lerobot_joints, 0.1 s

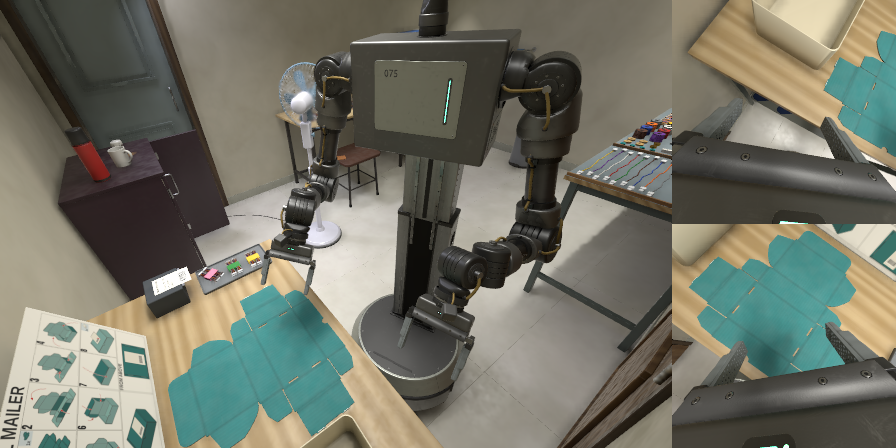R joints 0 12 -16 118 -16 -79 10, 493 -202 968, 59 5 -81, 38 -90 22, 110. L joints 0 13 -18 116 -14 -77 31, 494 199 957, 58 -6 -81, -10 -100 0, 110. Torso joints 929. Base. Camera 864 260 1584, -65 -47 -60, -54 84 -8
{"right_j1.pos": 0.3, "right_j2.pos": 12.2, "right_j3.pos": -15.8, "right_j4.pos": 117.9, "right_j5.pos": -16.0, "right_j6.pos": -79.2, "right_j7.pos": 9.8, "right_grip.pos": 100, "left_j1.pos": 0.4, "left_j2.pos": 13.2, "left_j3.pos": -17.6, "left_j4.pos": 116.0, "left_j5.pos": -13.6, "left_j6.pos": -76.9, "left_j7.pos": 30.6, "left_grip.pos": 100, "t1.pos": 928.7, "forward.pos": 0.0, "left.pos": 0.0, "turn_left.pos": 0.0}

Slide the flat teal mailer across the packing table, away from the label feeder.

{"right_j1.pos": 0.4, "right_j2.pos": 12.4, "right_j3.pos": -16.0, "right_j4.pos": 117.9, "right_j5.pos": -15.8, "right_j6.pos": -79.2, "right_j7.pos": 10.0, "right_grip.pos": 100, "left_j1.pos": 0.3, "left_j2.pos": 13.1, "left_j3.pos": -17.5, "left_j4.pos": 116.1, "left_j5.pos": -13.7, "left_j6.pos": -76.9, "left_j7.pos": 30.6, "left_grip.pos": 100, "t1.pos": 928.7, "forward.pos": 0.0, "left.pos": 0.0, "turn_left.pos": -6.3}
